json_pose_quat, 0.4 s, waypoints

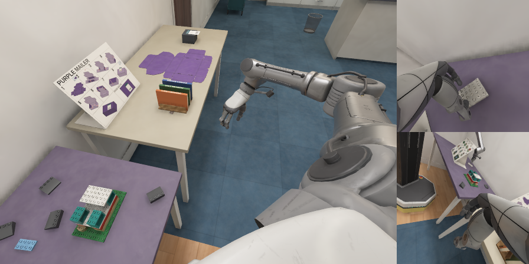R 540 -497 164, 0 0 -100, 0 100 0, 57, tips 13 14 134, 25 87 136, 7 88 135, -11 43 71. L 401 650 40, -2 9 -100, -1 -100 -9, 25, tips 15 -22 122, 17 -80 123, 7 -47 80, -11 -44 71. Base. Camera 120 -42 779, 55 -36 -75, -54 -84 0
{"right": {"position": [0.540, -0.497, 0.164], "rotation": [0.000, 0.000, -1.000, -0.002], "gripper": 0.057, "thumb": [0.013, 0.014, 0.134], "index": [0.025, 0.087, 0.136], "middle": [0.007, 0.088, 0.135], "ring": [-0.011, 0.043, 0.071]}, "left": {"position": [0.401, 0.650, 0.040], "rotation": [0.047, -0.999, 0.003, 0.011], "gripper": 0.025, "thumb": [0.015, -0.022, 0.122], "index": [0.017, -0.080, 0.123], "middle": [0.007, -0.047, 0.080], "ring": [-0.011, -0.044, 0.071]}, "base": [0.000, 0.000, 0.000]}

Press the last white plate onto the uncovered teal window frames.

{"left": {"position": [0.402, 0.651, 0.038], "rotation": [0.048, -0.999, 0.005, -0.003], "gripper": 0.026, "thumb": [0.015, -0.021, 0.122], "index": [0.016, -0.081, 0.123]}}
